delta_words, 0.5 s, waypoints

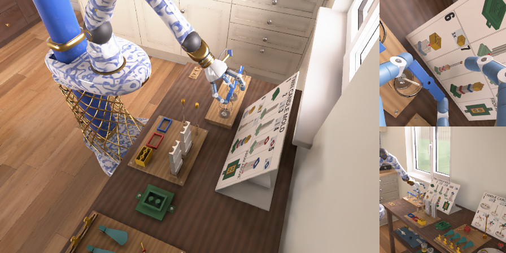R 167 691 728, 66 70 -27, -1 -35 -94, 81, tips 0 -53 146, 36 21 146, -43 25 147. Base. Camera 849, 0 78 63, 100 0 0

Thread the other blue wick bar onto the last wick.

R left 8 down 16 away 1 tipaway 0 close 15t500506499i500500500m505493499 B500500500
